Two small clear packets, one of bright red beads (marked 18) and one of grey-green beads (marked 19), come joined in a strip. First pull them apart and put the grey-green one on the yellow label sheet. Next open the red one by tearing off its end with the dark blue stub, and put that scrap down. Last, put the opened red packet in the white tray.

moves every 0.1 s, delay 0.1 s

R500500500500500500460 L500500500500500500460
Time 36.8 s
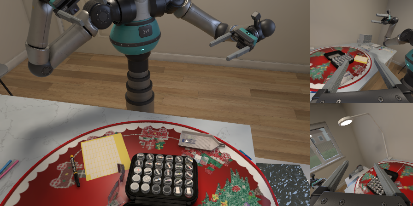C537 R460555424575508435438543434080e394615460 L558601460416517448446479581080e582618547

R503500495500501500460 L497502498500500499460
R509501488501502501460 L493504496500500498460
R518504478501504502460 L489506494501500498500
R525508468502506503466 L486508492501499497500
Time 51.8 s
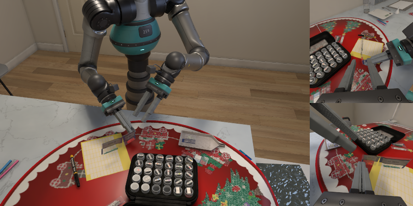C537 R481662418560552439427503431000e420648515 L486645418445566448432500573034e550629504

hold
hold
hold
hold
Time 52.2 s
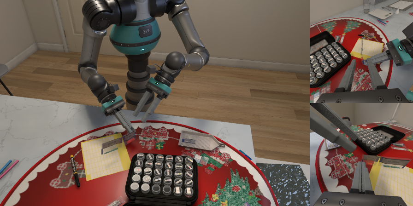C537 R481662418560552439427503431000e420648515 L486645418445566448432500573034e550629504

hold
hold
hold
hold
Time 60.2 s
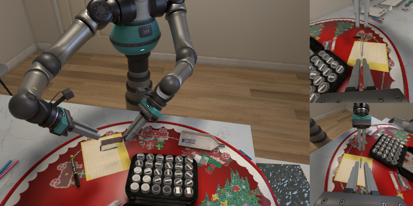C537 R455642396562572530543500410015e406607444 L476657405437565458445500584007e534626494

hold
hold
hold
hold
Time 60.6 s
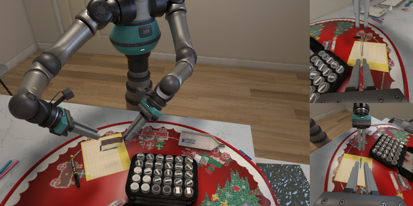C537 R455642396562572530543500410015e406607444 L476657405437565458445500584007e534626494

hold
hold
hold
hold
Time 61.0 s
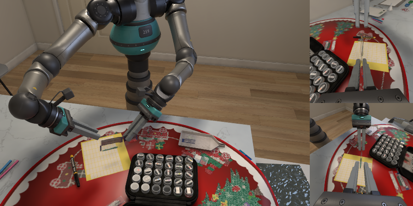C537 R455642396562572530543500410015e406607444 L476657405437565458445500584007e534626494

hold
hold
hold
hold
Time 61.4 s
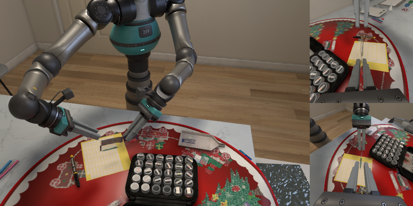C537 R455642396562572530543500410015e406607444 L476657405437565458445500584007e534626494

hold
hold
hold
hold
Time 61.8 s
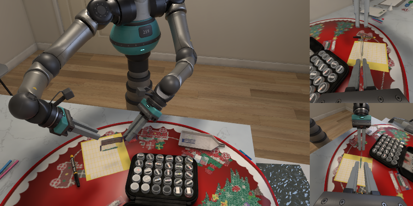C537 R455642396562572530543500410015e406607444 L476657405437565458445500584007e534626494

hold
hold
hold
hold
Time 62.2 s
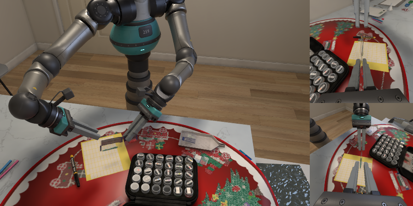C537 R455642396562572530543500410015e406607444 L476657405437565458445500584007e534626494

hold
hold
hold
hold
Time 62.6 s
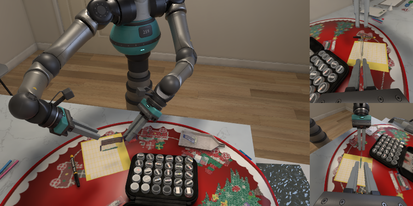C537 R455642396562572530543500410015e406607444 L476657405437565458445500584007e534626494

hold
hold
hold
hold
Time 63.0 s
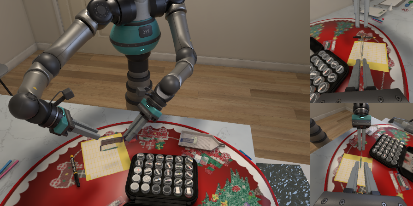C537 R455642396562572530543500410015e406607444 L476657405437565458445500584007e534626494

hold
hold
hold
hold
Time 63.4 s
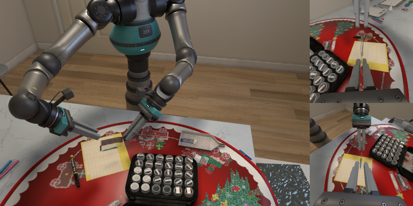C537 R455642396562572530543500410015e406607444 L476657405437565458445500584007e534626494

hold
hold
hold
hold
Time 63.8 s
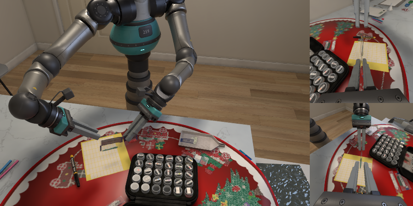C537 R455642396562572530543500410015e406607444 L476657405437565458445500584007e534626494

hold
hold
R502507500500499499503 L500508500501500498500
R503515501501499498500e501501500 L500515500502500496500
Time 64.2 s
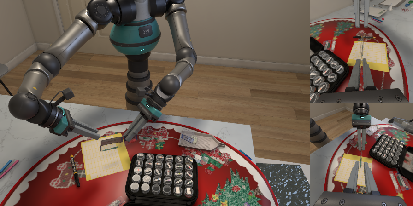C537 R455643396562572530543500410018e407607444 L476658405437566459445500584007e534626494

R504522502502500497500 L500516500502500495500
R503524502502500497500 L500512500502500496500
R507524504501499497500 L500508500
R509522504501499498500 L500503500500500499500
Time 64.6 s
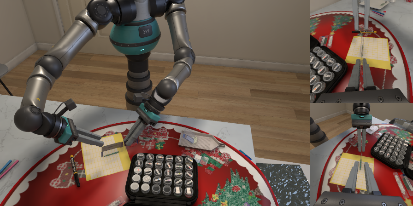C537 R457652397565569532544501410018e408609444 L476664405441570461445501584007e532625493

R512519506
R514517507
R516516508
R515515507
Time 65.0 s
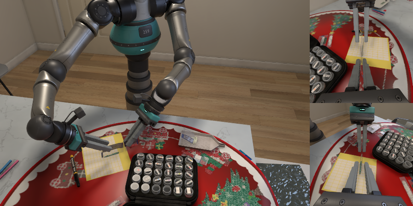C537 R464661400566568533544501410018e410615446 L476664405441571460445501584007e532625493

R512513506
R509509504
R505505502
hold
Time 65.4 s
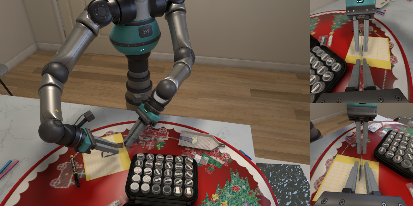C537 R467665402566568533544501410018e411617447 L476664405441571460445501584007e532625493

hold
hold
R500500500500500500496
hold
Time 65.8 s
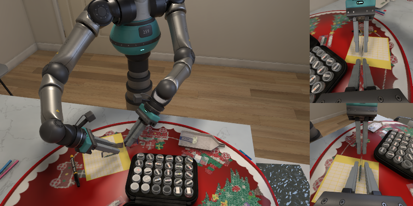C537 R468665402566568533544501410018e411617447 L476664405441571460445501584007e532625493

hold
R500500500500500500496
hold
R500500500500500500497
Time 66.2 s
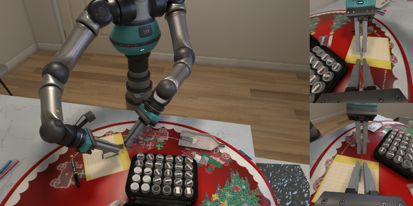C537 R468665402566568533544501410010e411617447 L476664405441571460445501584007e532625493

hold
hold
hold
R500500500500500500497
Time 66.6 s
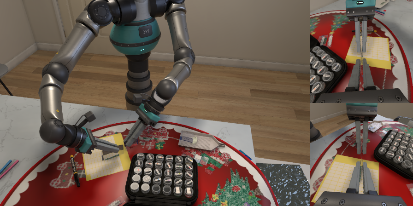C537 R468665402566568533544501410007e411617447 L476664405441571460445501584007e532625493

hold
hold
hold
R495498498 L504499502
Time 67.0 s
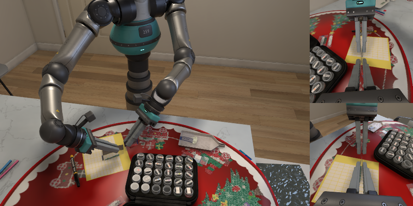C537 R468665402566568533544501410007e411617447 L476664405441571460445501584007e532625493

R491497497500501500500 L509497504
R491497497503504500500 L512495505503498497500
R494499498507506500500 L513492505506497493500
R496499499510509501500 L512489504508496490500
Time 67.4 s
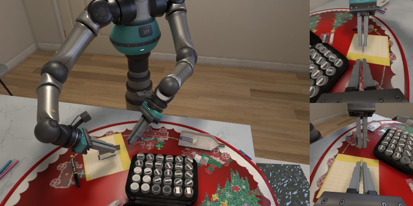C537 R464664400568566533540505408007e411616446 L480662407446575462443500582007e535624493

R497500501512511502500 L513488504510494488500e503479486
R497500501513513502500 L512487504511494487500
R498500501513513501500 L512487504511494487500
R498500502513512501500 L512489504510494488500
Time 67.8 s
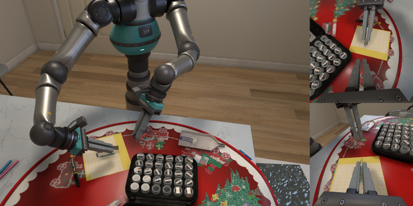C537 R463664401571562533525521405007e410616447 L485657409461587470437499578007e535617489

R498500502513512501500 L510490504508495490500
R499500501514512501500 L506493503505497493500
R499500501513512502500 L503496501503499496500
R499501501513512502500 L502498500
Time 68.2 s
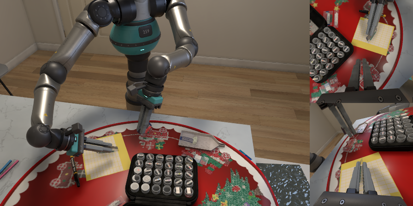C537 R463664401576557531505543410007e408617449 L488653410475594477432500574007e532609484

R498501501513513501500
R498501501513513501500 L500500500500500500500
R499501501513512501500
R499502501513512502500
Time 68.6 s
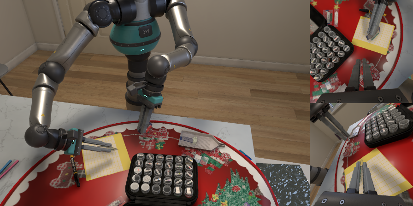C537 R462664402580553527490558419007e406618451 L488653410475594478432500574007e532609483

R499504501513512502500
R499504501511510501500
R499506500509509501500
R500506500506506501500
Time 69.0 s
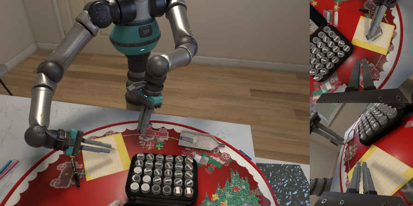C537 R461666402584550523476571433007e404618453 L488653410475594478432500574007e532609483

R500504500504504500500
R500502500
hold
hold
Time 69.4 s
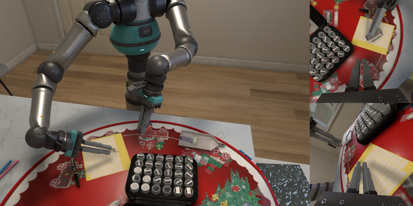C537 R461667402585549521472574439007e404619454 L488653410475594478432500574007e532609483

R500500500500500500510
hold
hold
hold
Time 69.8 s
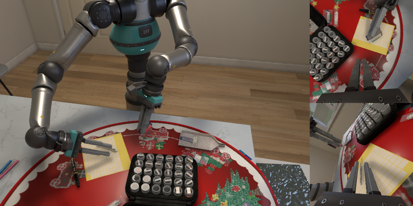C537 R461667402585549521472574439017e404619454 L488653410475594478432500574007e532609483

hold
R496497498
R490493497499501500500
R485486497496505500500
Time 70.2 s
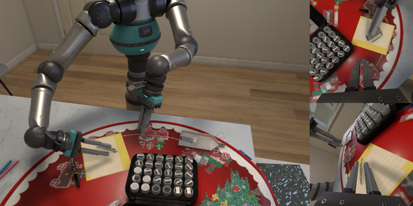C537 R460667402585549521472574439017e404619454 L488653410475594478432500574007e532609483

R484478499494508501500e469486521
R495477506493509501500e468489529
R512483513493510500500e474498535
R522489518493510500500e479502536
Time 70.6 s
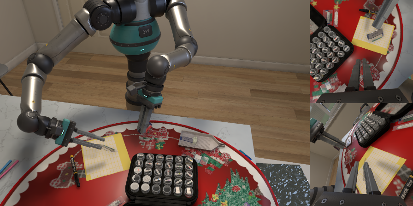C537 R458658404586551504463567436017e390614466 L488653410475594478432500574007e532609483

R528489522493512500500e482503537
R534487526491514500500
R535485528490514500500
R532486526490513500500
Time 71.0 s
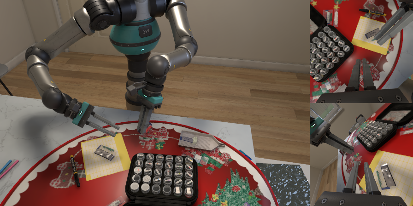C537 R471652414584551481450559437017e383614481 L488653410475594478432500574007e532609483

R530487523491512500500
R528487523493510499500e499504514
R525488520494509499500e511530524
R517491513495508499500
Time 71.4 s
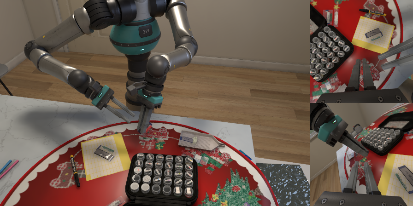C537 R483647424580547462440552439017e383617489 L488653410475594478432500574007e532609483

R511494507496505500500
R505498503
R501499501500501500500
R500501500
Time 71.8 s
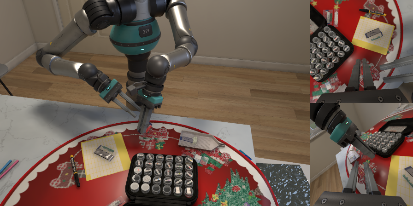C537 R486645426578546457437550440017e386624494 L488653410475594478432500574007e532609483

hold
hold
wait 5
R500500500500500500496
R504501501501500498500 L503501502501500498500
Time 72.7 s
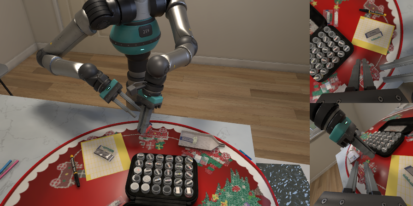C537 R486645426578546457437550441017e387624494 L488653410475594478432500574007e532609483

R509502503504500496500 L508502504503500496500
R517503505507501493500 L514504508506500494500
R523504506510501490500 L518506511508500492500
R526505505510501489500e515517495 L519506511508501491500
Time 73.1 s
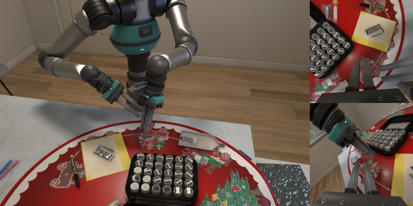C537 R490646428580544459440557444013e389627493 L492654412480596482432500574007e532607483

R525506502508501491500 L517504509507501492500
R523506498505500495500 L512503506505500494500
R520507495 L507502504503500497500
R515507494 L503501502502500498500
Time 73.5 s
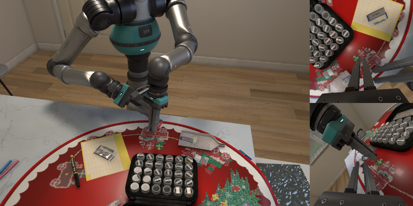C537 R501648428585538463448571452013e397635491 L499656416491599492433500574007e531605482

R510505496
R505502498 L499499500500500500500
R502501499
L500500500
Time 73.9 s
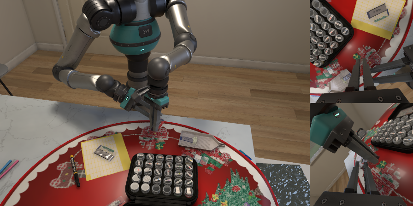C537 R506650426585538463448571452013e402638489 L499656416493600493433500574007e531604482

hold
hold
hold
R500500500500500500497
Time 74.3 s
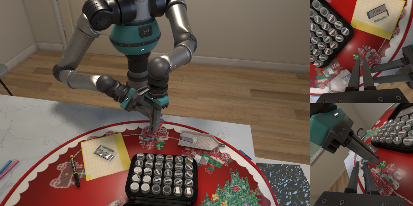C537 R506650426585538463448571452013e402638489 L499656416493600493433500574007e531605482

R500500500500500500497
R500500500500500500497
hold
R500500500500500500497
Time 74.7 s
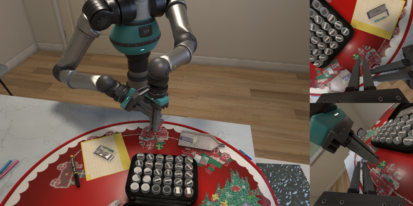C537 R506650426585538463448571452005e402638489 L499656416493600493433500574007e531605482

hold
hold
R501498501 L500500500
R503494504 L500501499
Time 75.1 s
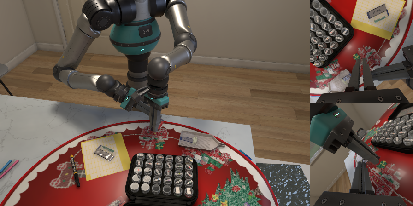C537 R506650426585538463448571452000e402639489 L499656416492599493433500574007e531605482

R505489507 L499502498
R506484511500500499500 L498503497
R495482515502500500500 L497505496
R471491511505502504500
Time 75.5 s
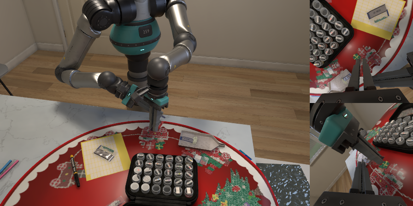C537 R507646429584539463447571453000e403640491 L499657416493600494433500574007e529604481

R461505501508502507500
R463524487511503509500e476477493 L499500500
R466536478512504510500e484482486 L503500499498501500500
R469538477512504510500e491487485 L508498499496502498500
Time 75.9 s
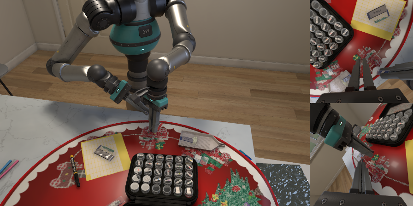C537 R492651427578553466437570465000e393631489 L499657416493599493433500574007e530605482

R476535482509503508500e497493489 L518496499492503496500
R486529489505502505500e500499495 L526495497488504495500
R494523496e502503499 L533496497485505494500
R498516499501501501500e502503501 L534497497484506493500
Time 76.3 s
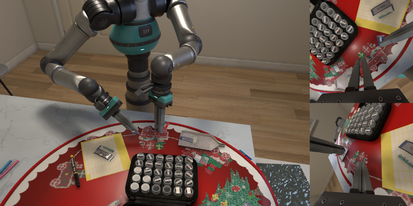C537 R483666421571564469430567475000e392629486 L508655415498598479437515576007e542609487

R500509500 L534498497484506493500
R500504500 L533500497484506493500e534508523
L533501497484506493500
L533503497484506494500e525517529
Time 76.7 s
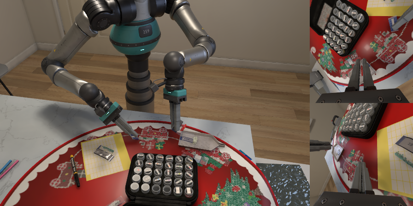C537 R483669421570564469429566476000e393630487 L522655413505589456447540575007e557614497

L534505497484505494500e521521532
L534505497484505493500
L530505498485505493500
L524506499488505494500
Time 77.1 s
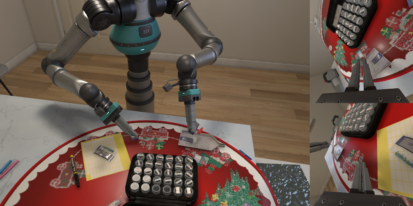C537 R483669421570564469429567476000e393630487 L537656412509576435458562566007e566621510

L519505499491503496500
L514503498493502497500
L508502499495501498500
hold
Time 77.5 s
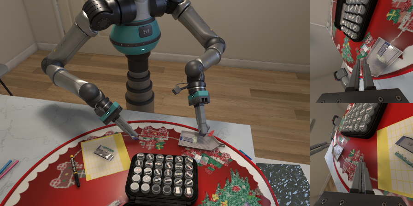C537 R483669421570564469429566476000e393630487 L544658412510566426465572559007e569623516

hold
hold
hold
R500500500500500500513
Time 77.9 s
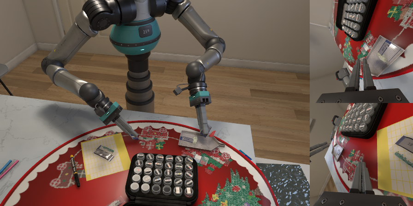C537 R483669421570564469429566476000e392630487 L544658412510565425465573559007e569623517

hold
hold
hold
R499499500 L500500500500500501500
